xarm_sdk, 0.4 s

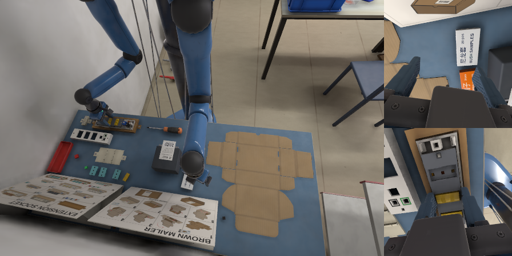R 345 -238 47, 0 0 -100, -94 -35 0, 46. L 388 360 107, 0 0 -100, 0 -100 0, 94. Base. Camera 504 496 921, -34 -30 -89, -50 86 -10
right.set_servo_cartesian([345.4, -237.5, 47.1, -179.9, 0.1, -69.5])
right.set_gripper_position(415)
left.set_servo_cartesian([387.6, 359.8, 107.0, 180.0, 0.0, 0.0])
left.set_gripper_position(850)
base.move(0.0, 0.0, 0.0)

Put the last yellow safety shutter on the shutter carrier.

right.set_servo_cartesian([345.6, -237.5, 51.5, -179.9, 0.1, -69.5])
left.set_servo_cartesian([387.6, 359.7, 106.9, 180.0, 0.0, 0.0])
